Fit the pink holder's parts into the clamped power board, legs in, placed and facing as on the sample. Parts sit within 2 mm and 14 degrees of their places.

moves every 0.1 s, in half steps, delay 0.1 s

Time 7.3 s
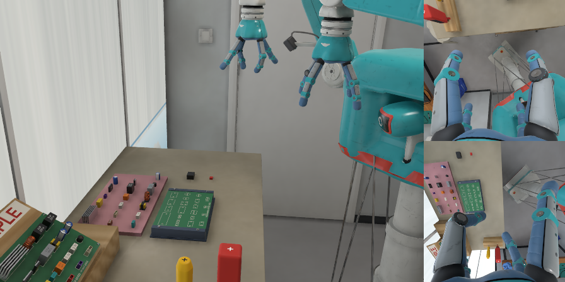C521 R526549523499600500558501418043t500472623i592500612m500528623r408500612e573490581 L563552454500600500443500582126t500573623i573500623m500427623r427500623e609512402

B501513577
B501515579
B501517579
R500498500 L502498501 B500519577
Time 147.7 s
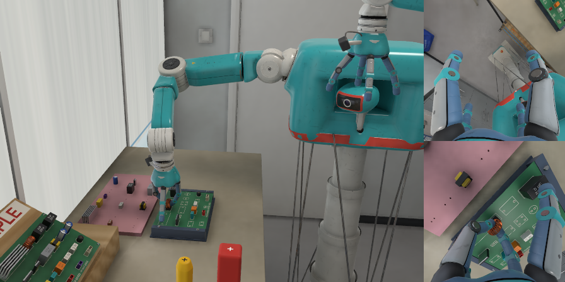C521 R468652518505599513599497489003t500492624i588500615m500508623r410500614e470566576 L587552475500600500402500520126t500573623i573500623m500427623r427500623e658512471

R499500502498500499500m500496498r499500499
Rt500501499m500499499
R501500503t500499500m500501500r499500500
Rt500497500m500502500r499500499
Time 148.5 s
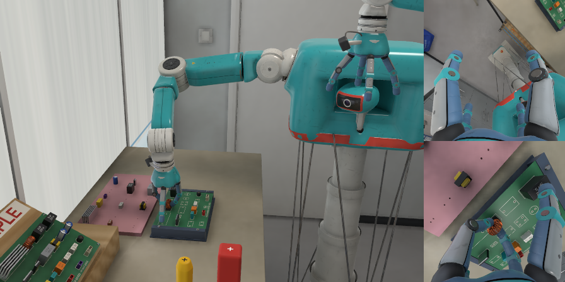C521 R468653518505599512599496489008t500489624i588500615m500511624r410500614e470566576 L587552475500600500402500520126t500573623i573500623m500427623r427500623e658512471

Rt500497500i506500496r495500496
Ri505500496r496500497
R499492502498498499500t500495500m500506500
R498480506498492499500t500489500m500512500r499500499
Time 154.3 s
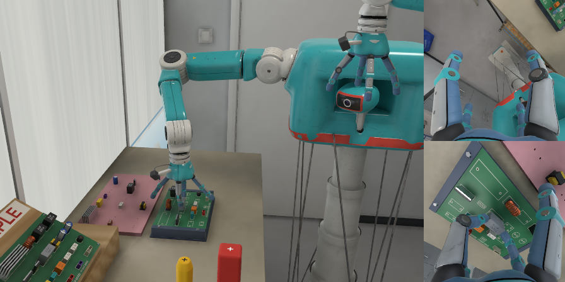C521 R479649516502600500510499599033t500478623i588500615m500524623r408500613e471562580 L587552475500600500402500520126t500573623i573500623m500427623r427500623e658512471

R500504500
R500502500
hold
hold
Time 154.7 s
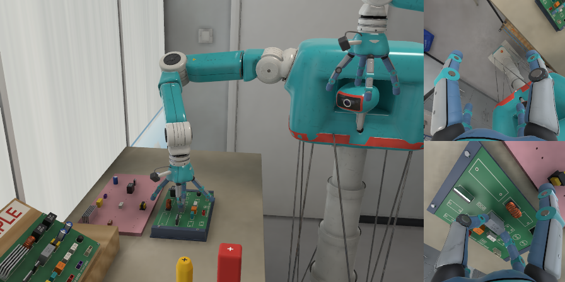C521 R479650516503600500510499599033t500478623i588500615m500524623r408500613e471563580 L587552475500600500402500520126t500573623i573500623m500427623r427500623e658512471

hold
hold
R501502503t500502499m500497499
R501504503t500501500m500499500
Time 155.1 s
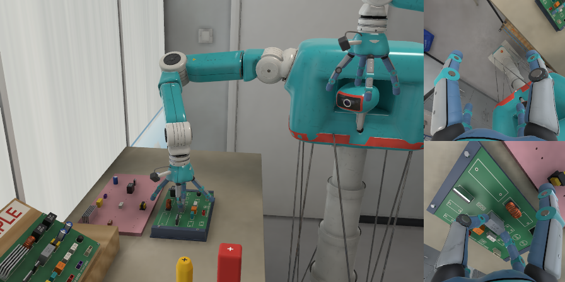C521 R479650516503600500510499599033t500478623i588500615m500524623r408500613e471563580 L587552475500600500402500520126t500573623i573500623m500427623r427500623e658512471

R499502502t500498500m500502500
Rt500497500m500503500
Rt500497500m500503500
Rt500497500i501500499r499500500
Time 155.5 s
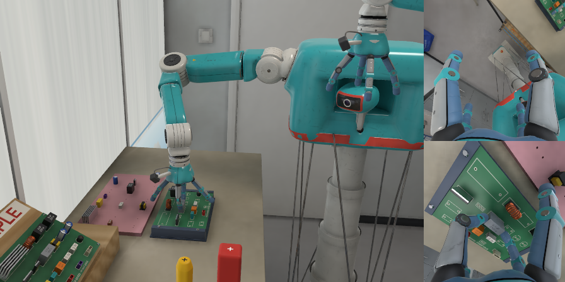C521 R479651516503600500510499599036t500476623i588500615m500526624r408500613e471563580 L587552475500600500402500520126t500573623i573500623m500427623r427500623e658512471

R502498501i504500497m500501500r498500498
Ri506500496r496500497
Ri505500496r497500497
Ri504500497m500499500
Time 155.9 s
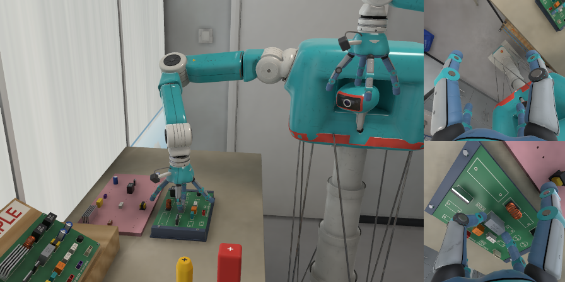C521 R479651516503600500510499599041t500473623i592500612m500527624r409500613e471564580 L587552475500600500402500520126t500573623i573500623m500427623r427500623e658512471

R497490501500504500500i502500498r497500497
R495478503500508500500i503500497r494500495
R481472506500526500500
R460478512499556502500i503500497
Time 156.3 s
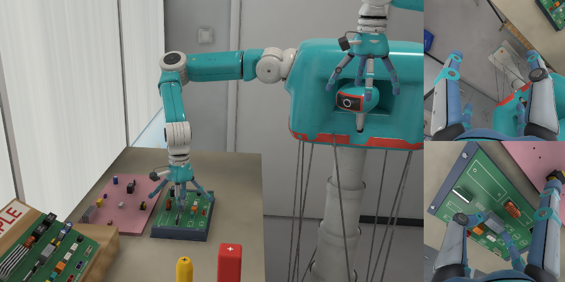C521 R478650516503600500512499599040t500473623i594500611m500527624r409500613e471562580 L587552475500600500402500520126t500573623i573500623m500427623r427500623e658512471

R443488519501582503500t500506500i502500498m500494500r498500498
R431496523501600503500
R423502522501610503500t500506500m500494500
R423506522501612503500t500503499m500495498r500500499
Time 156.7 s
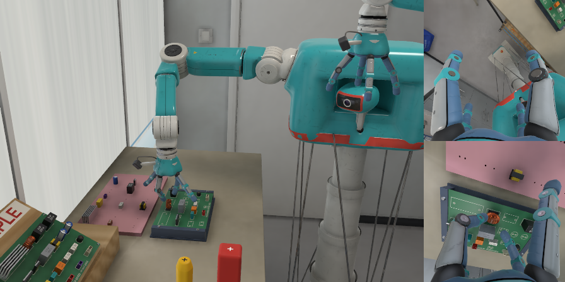C521 R467646520501600499564500577032t500477623i593500611m500523624r404500609e471556582 L587552475500600500402500520126t500573623i573500623m500427623r427500623e658512471

R430512521502602501500t500504499i501500499m500494498r501500501
R439516519502588501500t500501500i503500497m500499500r497500497
R452520516501566503500r497500497
R473524510501540503500i503500497
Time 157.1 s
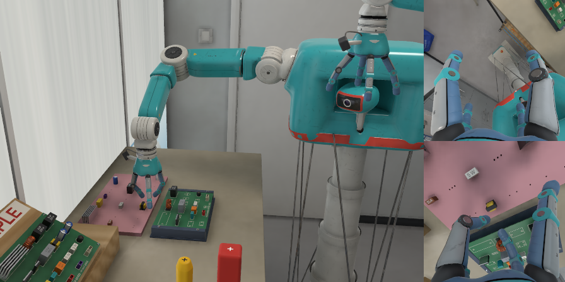C521 R451649524500600500599500511023t500481623i592500612m500518622r406500611e471559583 L587552475500600500402500520126t500573623i573500623m500427623r427500623e658512471

R488518504502520501500r497500497
Rr498500498
R500500500
hold
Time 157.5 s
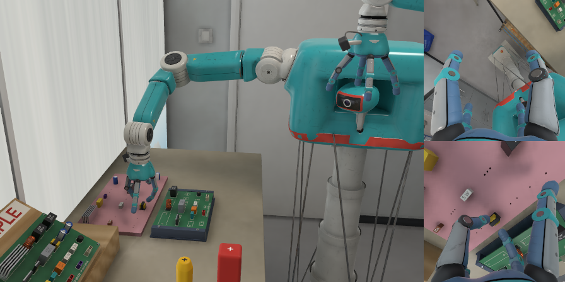C521 R447653525499600501600501491025t500481623i592500612m500519623r406500611e471563583 L587552475500600500402500520126t500573623i573500623m500427623r427500623e658512471

Rr498500498
hold
Rr498500498
hold
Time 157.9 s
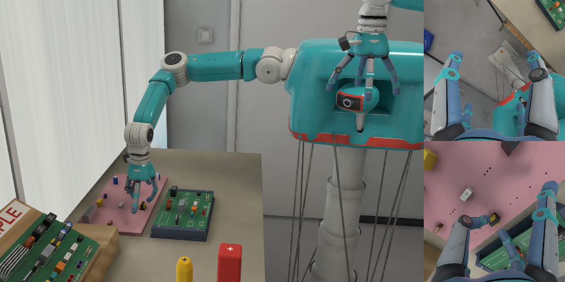C521 R448653525499600501600501491025t500481623i592500612m500519623r407500612e471563583 L587552475500600500402500520126t500573623i573500623m500427623r427500623e658512471

Rr498500498
R499502502
R499510502498500499500r498500498
R502516501t500505500i504500496m500495500r495500496
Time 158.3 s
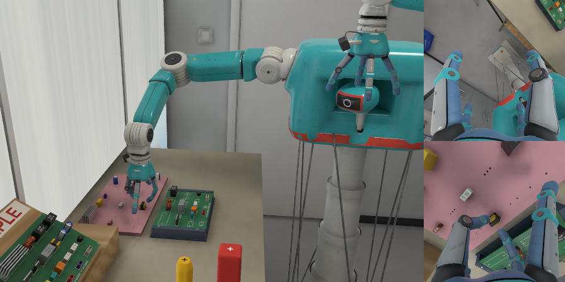C521 R447653525499600501600501491025t500481623i592500612m500519623r408500613e471563583 L587552475500600500402500520126t500573623i573500623m500427623r427500623e658512471

R502516501498502499500
R500512500t500505500m500494500
R500506500500500500500t500505500m500494500
R499502502t500501499m500498499
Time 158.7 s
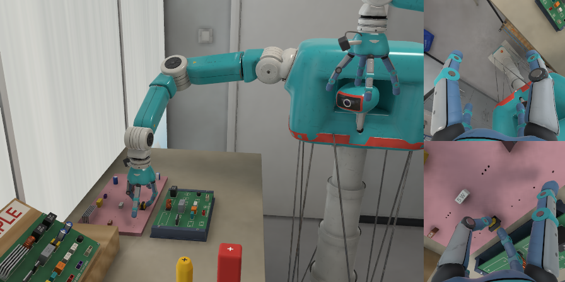C521 R448657525500600500600500490016t500485623i592500612m500515624r405500610e472567583 L587552475500600500402500520126t500573623i573500623m500427623r427500623e658512471

R499500502t500503498i503500498m500495497r501500500
Ri502500499r502500502
Rt500505499m500494498r502500502
Rt500504499i499500501m500494498r501500501
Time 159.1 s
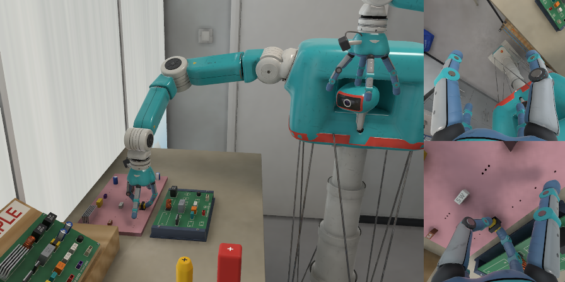C521 R448658525500600500600500491015t500486623i593500612m500514623r406500610e472567583 L587552475500600500402500520126t500573623i573500623m500427623r427500623e658512471

hold
hold
R500490500
R504478501
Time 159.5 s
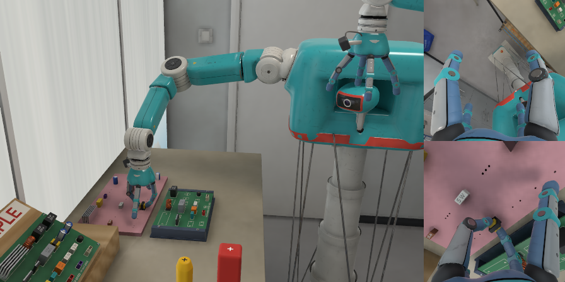C521 R447658525500600500600500491014t500486623i592500612m500514624r407500612e472567583 L587552475500600500402500520126t500573623i573500623m500427623r427500623e658512471

R512462502
R529452501e497454508
R556450504e498442512
R583454505
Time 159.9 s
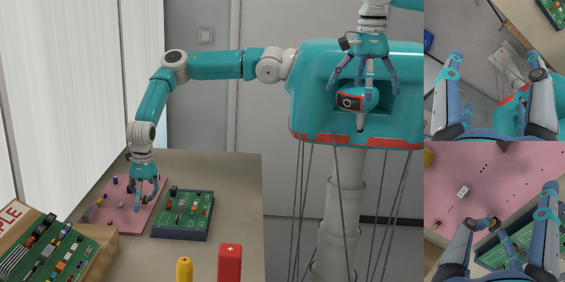C521 R450651525499600500600501491014t500486624i592500612m500514624r407500612e471560584 L587552475500600500402500520126t500573623i573500623m500427623r427500623e658512471

R602468505500502500500
R606484506
R589502505
R566518503
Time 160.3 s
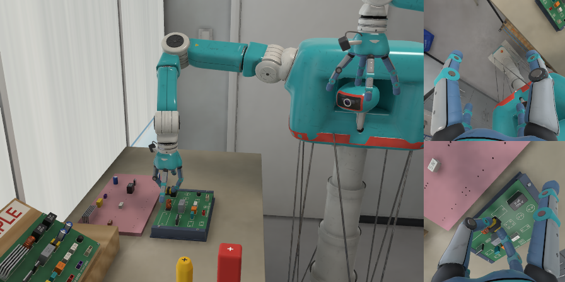C521 R471644526499600500599501490014t500486624i592500612m500514624r407500612e472548584 L587552475500600500402500520126t500573623i573500623m500427623r427500623e658512471

R537528502
R512526502
R502514501
hold
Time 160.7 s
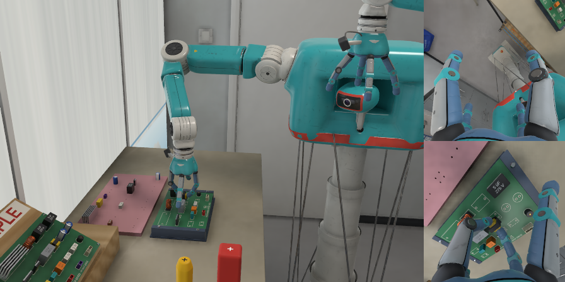C521 R480650526499600500599501490014t500486624i592500612m500514624r407500612e472555586 L587552476500600500402500520126t500573623i573500623m500427623r427500623e658512471

R499498502
hold
hold
hold
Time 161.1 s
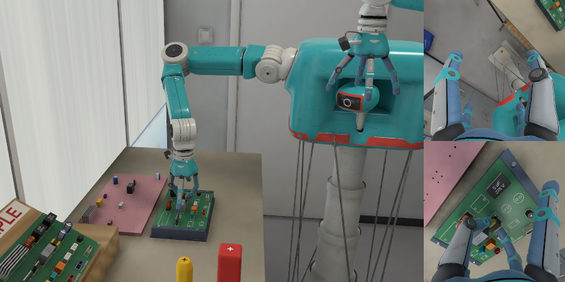C521 R480650526499600500599501490014t500486624i592500612m500514624r407500612e472556586 L587552475500600500402500520126t500573623i573500623m500427623r427500623e658512471

R502500501501502503500
R502502501502502507500
R500502500
R499502502
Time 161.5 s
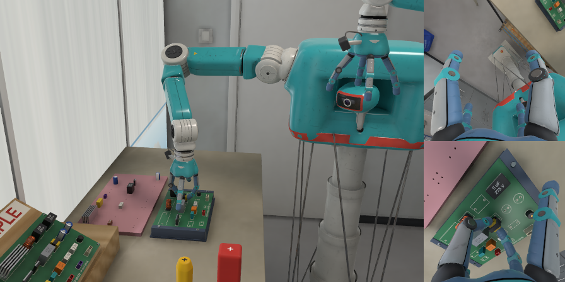C521 R480651526497600501599503489014t500486624i592500612m500514624r407500612e472557586 L587552475500600500402500520126t500573623i573500623m500427623r427500623e658512471

R501506503
R501506503
hold
R500500500
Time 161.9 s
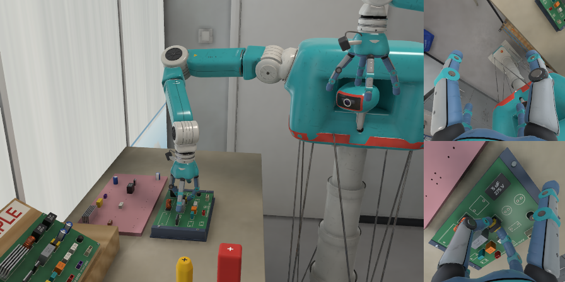C521 R480652527496600501599504489014t500486624i592500612m500514624r407500612e472559586 L587552475500600500402500520126t500573623i573500623m500427623r427500623e658512471

hold
hold
hold
R500500500500502500500t500502499m500497499
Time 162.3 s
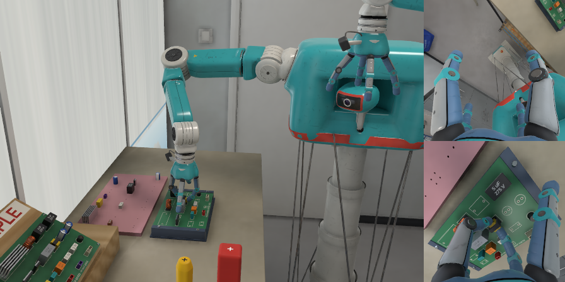C521 R480653526496600501599504489014t500486624i592500612m500514624r407500612e472560586 L587552475500600500402500520126t500573623i573500623m500427623r427500623e658512471

R502504501499502502500t500500499m500499500
Rt500498500m500501500
Rt500497500m500503500
Rt500496500m500504500
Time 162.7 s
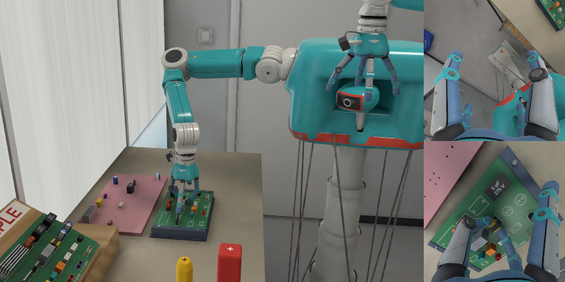C521 R480653526495600501599505488016t500485623i592500612m500515624r407500612e472561586 L587552475500600500402500520126t500573623i573500623m500427623r427500623e658512471

hold
Rt500499500i502500498r498500498
Ri503500497m500500499r497500498
R500496500i503500497r497500497
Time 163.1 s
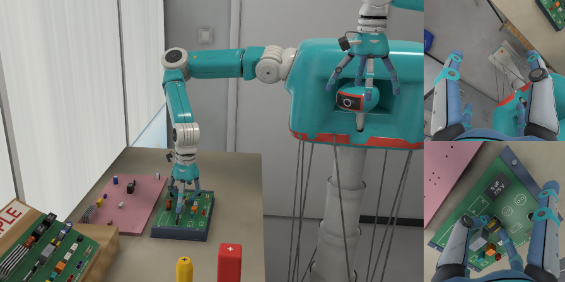C521 R480653526495600501599505488023t500482623i592500612m500518624r407500612e472561586 L587552475500600500402500520126t500573623i573500623m500427623r427500623e658512471

R499484502
R494472504t500499500m500502500r498500498
R473470518
R447472533
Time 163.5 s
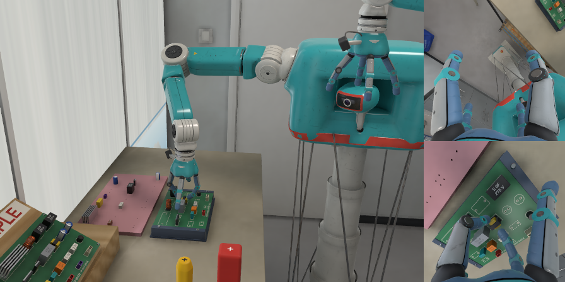C521 R479650527496600501599505488023t500482623i592500612m500518623r405500609e472557586 L587552475500600500402500520126t500573623i573500623m500427623r427500623e658512471

R428478543499500497500e507396473
R423486546499498496500e512382428
R412490548e514408420
R399490550
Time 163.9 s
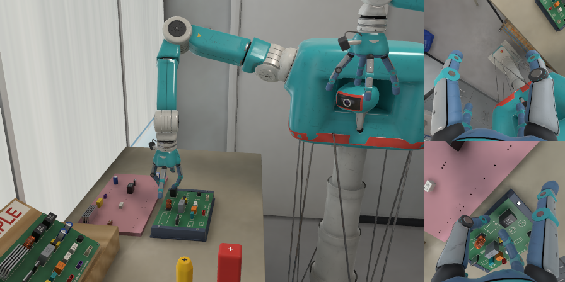C521 R463646536498600501599502489025t500481624i592500612m500520623r404500609e473535578 L587552476500600500402500520126t500573623i573500623m500427623r427500623e658512471

R397496554498500499500
R402502558499498497500
R415508551
R432514540501498498500
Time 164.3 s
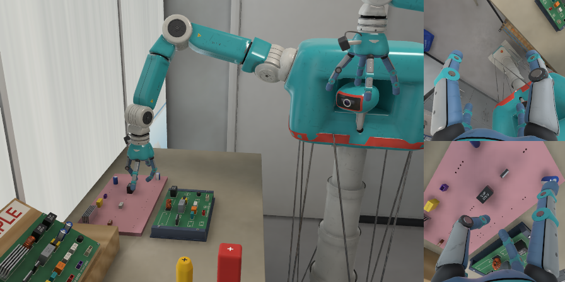C521 R442646548499600500599501490025t500481624i592500612m500520623r404500609e473533576 L587552476500600500402500520126t500573623i573500623m500427623r427500623e658512471

R455520527
R478524516
R492516506
R499506502
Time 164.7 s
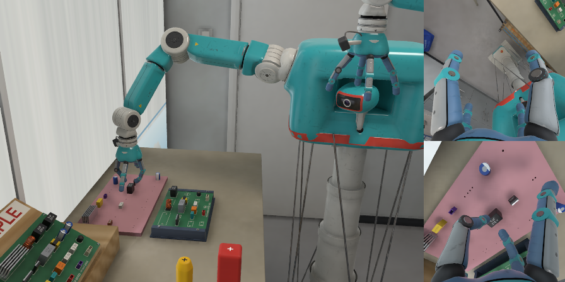C521 R433651553500600501600500490025t500481624i592500612m500520623r404500609e472544584 L587552476500600500402500520126t500573623i573500623m500427623r427500623e658512471

hold
hold
hold
R499506502498500499500
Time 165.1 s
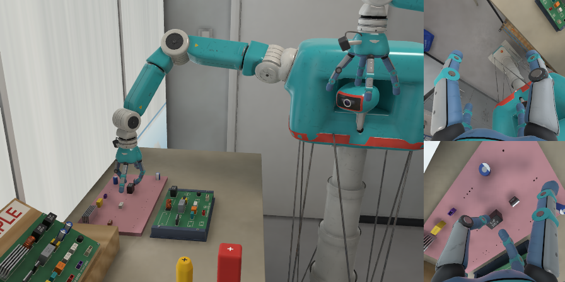C521 R433652553499600501600501490025t500481624i592500612m500520623r404500609e472545584 L587552475500600500402500520126t500573623i573500623m500427623r427500623e658512471

R500514500t500505500i504500496m500495500
R500516500t500506500
R500512500t500506500m500494500
R500506500t500506500m500494500
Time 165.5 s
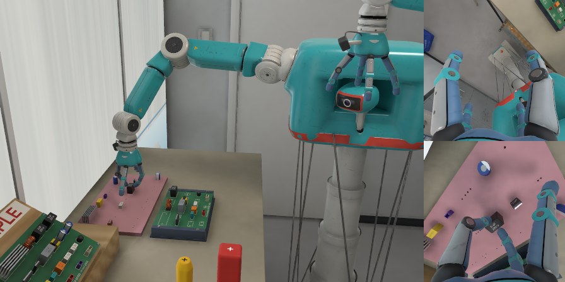C521 R433655553500600500600500490017t500485624i592500612m500516624r404500609e472549585 L587552476500600500402500520126t500573623i573500623m500427623r427500623e658512471

R501502503t500502499m500498499
Rt500504498i503500497m500495497r502500502
Ri502500499r504500503
Ri501500499r505500504
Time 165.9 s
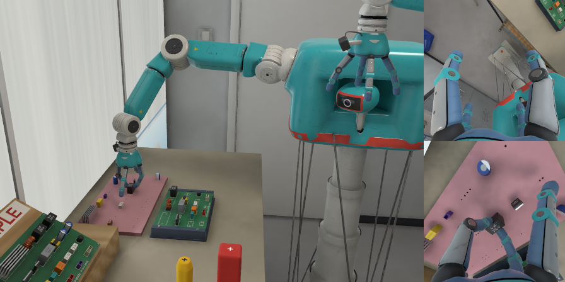C521 R433655553500600500600500490015t500487624i592500612m500515623r405500609e472550586 L587552475500600500402500520126t500573623i573500623m500427623r427500623e658512471

Rt500503498r505500504
Ri499500501
Ri497500502r503500502
hold
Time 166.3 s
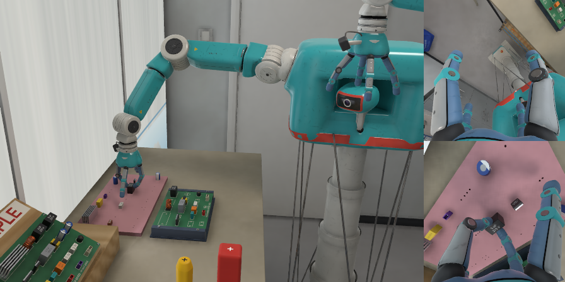C521 R433655553500600500600500490014t500487623i593500612m500515623r410500614e472550586 L587552475500600500402500520126t500573623i573500623m500427623r427500623e658512471

R499488502
R503476499i498500501
R522464486
R546460469
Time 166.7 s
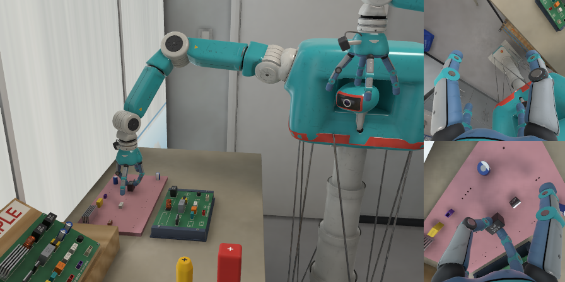C521 R434653552500600500600500490015t500487623i589500614m500515623r412500615e472547585 L587552476500600500402500520126t500573623i573500623m500427623r427500623e658512471

R573462453
R592466440
R602474435
R603482433501500498500
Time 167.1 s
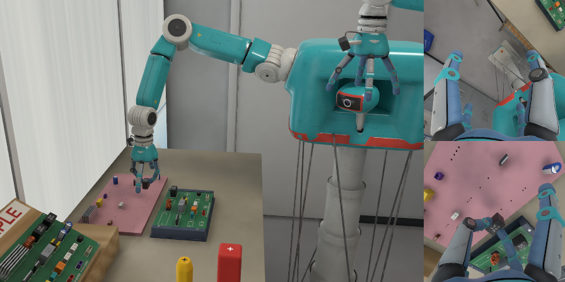C521 R448646543499600500600501490015t500487623i588500615m500515623r412500615e473533576 L587552475500600500402500520126t500573623i573500623m500427623r427500623e658512471

R591492442
R573502453e487566544
R541514472e488582549
R516524489e492574535
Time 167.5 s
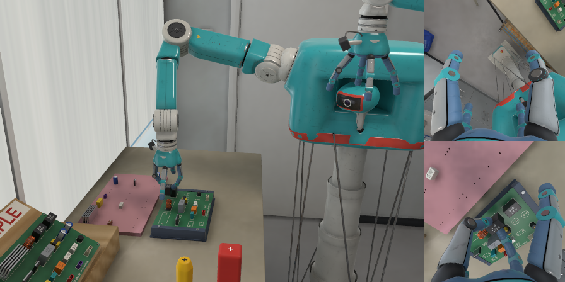C521 R468645529500600500600500490015t500487623i588500615m500515623r412500615e472537579 L587552475500600500402500520126t500573623i573500623m500427623r427500623e658512471

R505518497e497540516
hold
R502498501
hold
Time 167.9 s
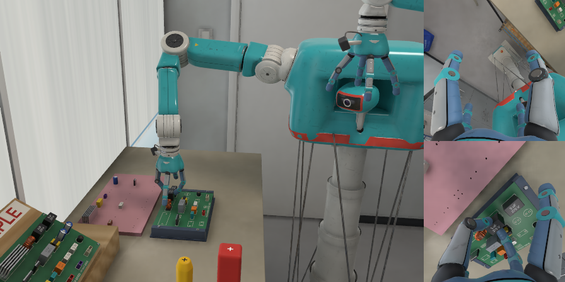C521 R469648529500600500599500490015t500487623i588500615m500515623r412500615e471547583 L587552475500600500402500520126t500573623i573500623m500427623r427500623e658512471

hold
R499498502
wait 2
R500500500499502502500
R498502499
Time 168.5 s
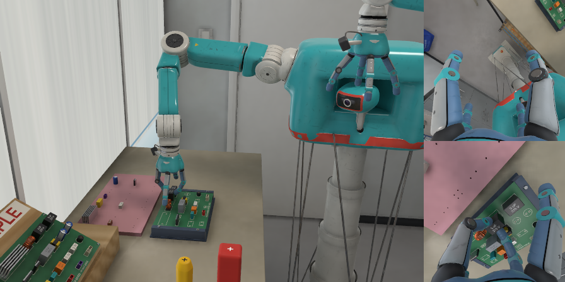C521 R469648529500600500599500490015t500487623i588500615m500515623r412500615e471547583 L587552475500600500402500520126t500573623i573500623m500427623r427500623e658512471

R500502500
R500502500
R500504500
R499506502
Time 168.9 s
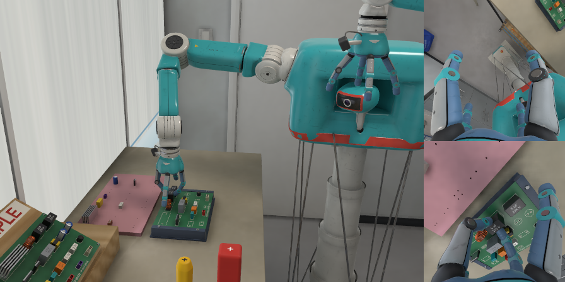C521 R469649528499600500599501489015t500487623i588500615m500515623r412500615e471549584 L587552475500600500402500520126t500573623i573500623m500427623r427500623e658512471

hold
hold
hold
hold
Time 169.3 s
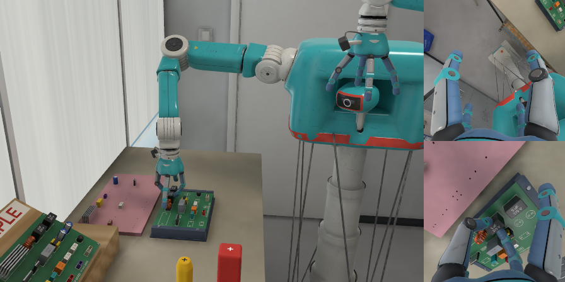C521 R469650528499600500599501489015t500487623i588500615m500515623r412500615e471550584 L587552475500600500402500520126t500573623i573500623m500427623r427500623e658512471

hold
R500500500497502497500t500502499m500498499
R500502500496502494500t500499500m500499500
R501500503497502497500t500498500m500501500
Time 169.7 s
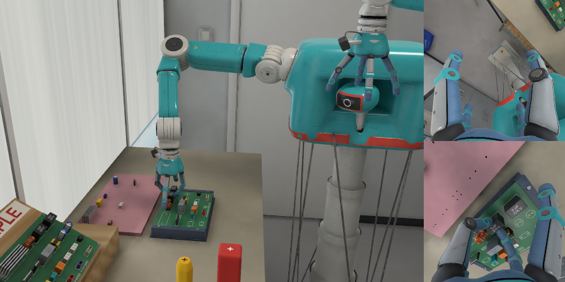C521 R469650528500600499599500489015t500487623i588500615m500515623r412500615e471550584 L587552475500600500402500520126t500573623i573500623m500427623r427500623e658512471

Rt500497500m500503500
R500498500
R500498500t500498500i501500499r499500499
Ri505500497m500501500r496500497
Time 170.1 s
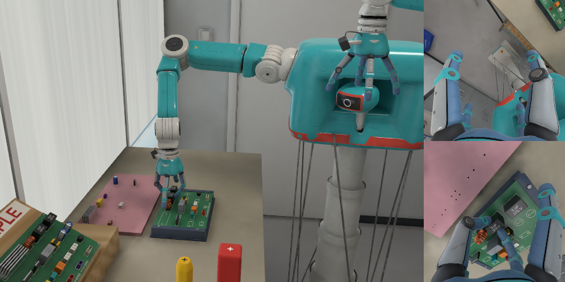C521 R469651528501600498599498488020t500484623i588500615m500517623r412500615e471550585 L587552475500600500402500520126t500573623i573500623m500427623r427500623e658512471

Ri506500496r494500496
R499496502i506500496
R499486502i503500497r496500497
R494476500r498500498
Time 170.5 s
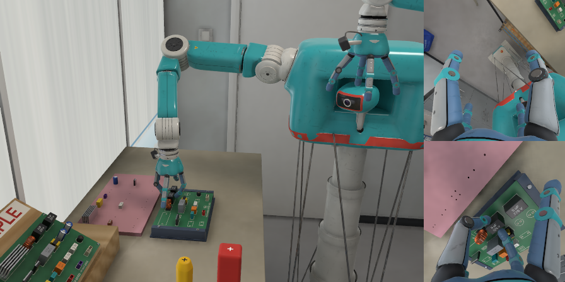C521 R469651528501600498599498488022t500483623i594500611m500518623r406500611e471550585 L587552475500600500402500520126t500573623i573500623m500427623r427500623e658512471

R470476500497500501500
R441482499496498501500t500501500m500499500r499500499
R415494501496498501500t500504498i499500501m500495498r499500499
R399504500495498503500t500502500i501500499m500497500r498500498
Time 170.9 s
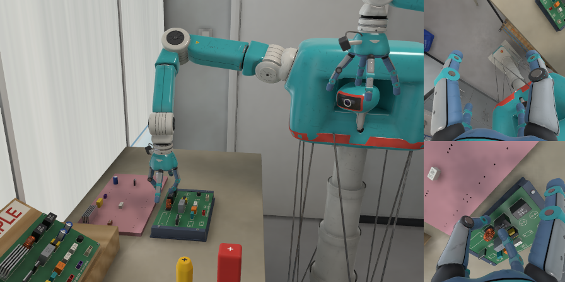C521 R463647528501600496599499488022t500483623i595500609m500518623r406500611e472545583 L587552475500600500402500520126t500573623i573500623m500427623r427500623e658512471

R393512498492498504500t500503499i499500501m500496499r499500499
R398516497492498504500i497500503r500500499
R414520498495498503500t500499500i501500499m500501500r497500497
R434522501497498503500t500499501r497500497
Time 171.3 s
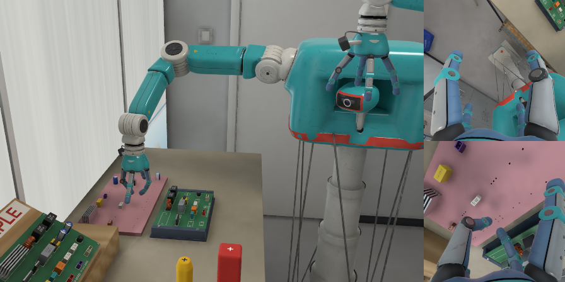C521 R440649527500600492599499490014t500486622i595500610m500514622r407500612e471557585 L587552476500600500402500520126t500573623i573500623m500427623r427500623e658512471

R460524501497500503500m500502501r498500498
R481522500i502500498
R494512500i502500498
R499502502i502500498
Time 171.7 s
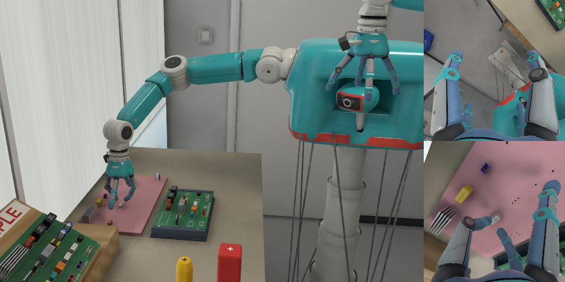C521 R430654527499599489600500490017t500485623i593500611m500515623r409500613e472567582 L587552475500600500402500520126t500573623i573500623m500427623r427500623e658512471

hold
Ri502500498
Ri502500498
Ri502500498
Ri502500498
hold
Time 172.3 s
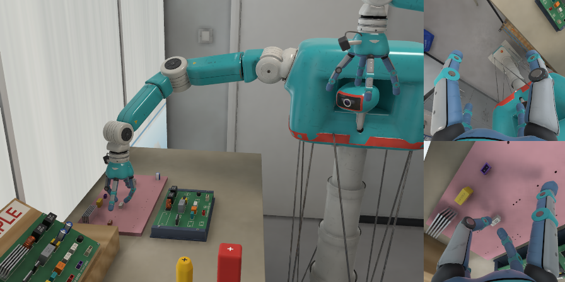C521 R430655527498599490600501490017t500485623i591500613m500516623r409500613e472567582 L587552475500600500402500520126t500573623i573500623m500427623r427500623e658512471

R499500502
R500506500
R502514501501500498500t500505500i506500495m500496500r494500495
R500514500m500495500
R499510502t500506500m500495500
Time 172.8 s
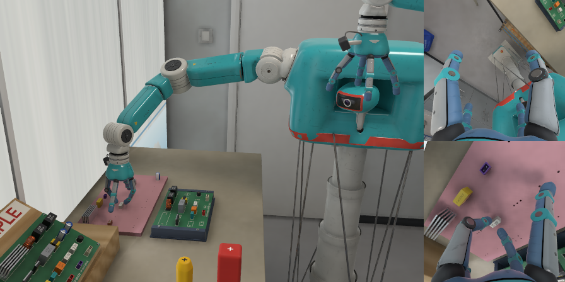C521 R430657527499599490600500490016t500486623i591500613m500515623r409500613e472569582 L587552475500600500402500520126t500573623i573500623m500427623r427500623e658512471

R499506502t500506500i503500497m500494500
Rt500506500m500494500
R502500501t500503498m500494497r501500500
Ri499500500r502500502
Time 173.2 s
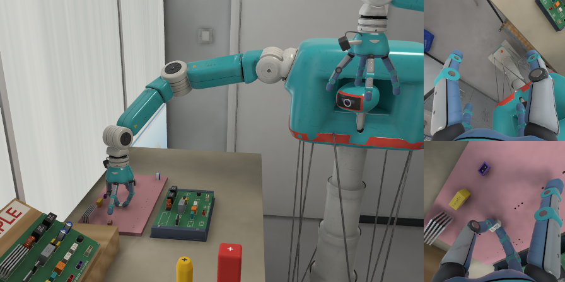C521 R430659527499599490600500490007t500492624i594500610m500512625r404500609e472571581 L587552475500600500402500520126t500573623i573500623m500427623r427500623e658512471

Ri499500501r503500503
Rm500496497r505500504
Rm500497498r503500503
hold
